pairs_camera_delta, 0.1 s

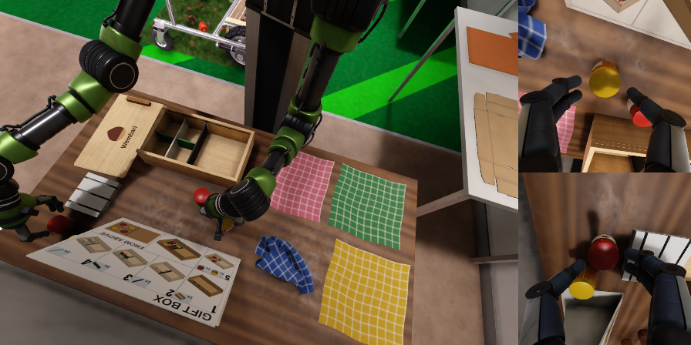R -613 142 686, -7 41 91, 8 -91 42, 55, tips 0 -36 145, 12 36 147, -12 36 146. L -108 141 727, -7 41 91, -99 -15 -1, 64, tips 0 41 145, 12 -40 147, -12 -40 147. Base. Camera 813, 7 -41 -91

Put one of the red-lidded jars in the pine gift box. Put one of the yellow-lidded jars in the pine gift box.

R: position x=-1 y=+7 z=+16 rotation rx=+0.0 ry=-0.7 rz=+0.3 grip=+11 thumb thumb_x=+0 thumb_y=-6 thumb_z=+0 index index_x=+0 index_y=+5 index_z=+0 middle middle_x=+0 middle_y=+4 middle_z=+0 | L: position x=+0 y=+8 z=+15 rotation rx=-0.1 ry=+0.0 rz=+0.0 grip=+2 thumb thumb_x=+0 thumb_y=+1 thumb_z=+0 index index_x=+0 index_y=-1 index_z=+0 middle middle_x=+0 middle_y=-1 middle_z=+0 | base forward=+0 left=+0 turn_left=+0.0
